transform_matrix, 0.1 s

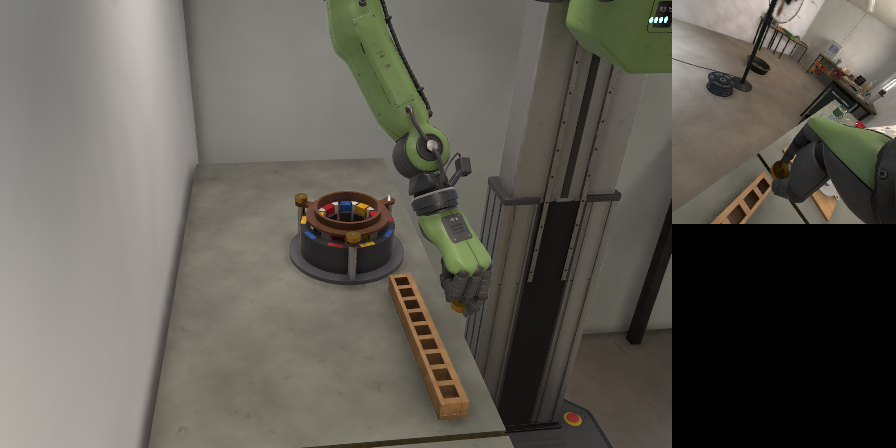R 357 -363 176, 0 0 -100, 92 38 0, 11, tips 15 29 124, 15 65 125, 6 45 62, -10 43 56. Base. Camera 1053 -639 725, -86 11 -50, 12 99 2
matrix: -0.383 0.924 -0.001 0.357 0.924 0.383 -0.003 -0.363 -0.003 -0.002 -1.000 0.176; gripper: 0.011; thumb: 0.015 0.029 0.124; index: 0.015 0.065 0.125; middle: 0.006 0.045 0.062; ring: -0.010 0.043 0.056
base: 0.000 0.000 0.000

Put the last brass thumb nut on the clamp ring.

matrix: -0.383 0.924 -0.001 0.359 0.924 0.383 -0.003 -0.365 -0.002 -0.002 -1.000 0.175; gripper: 0.000; thumb: 0.016 0.045 0.119; index: 0.017 0.049 0.120; ring: -0.010 0.042 0.057
base: -0.008 0.000 0.000
